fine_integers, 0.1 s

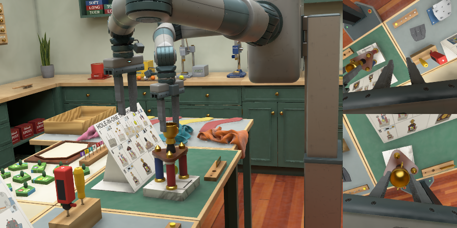R 413 126 252, 0 0 -100, -44 -90 0, 55. L 461 361 369, 0 0 -100, 36 93 0, 39. Base. Camera -126 1547 642, 34 -91 -22, -94 -34 -6
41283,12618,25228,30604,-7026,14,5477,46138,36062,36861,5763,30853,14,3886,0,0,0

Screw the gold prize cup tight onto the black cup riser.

41307,12659,25149,26708,-16482,0,4479,46150,36061,36854,5763,30853,10,3886,0,2,-3
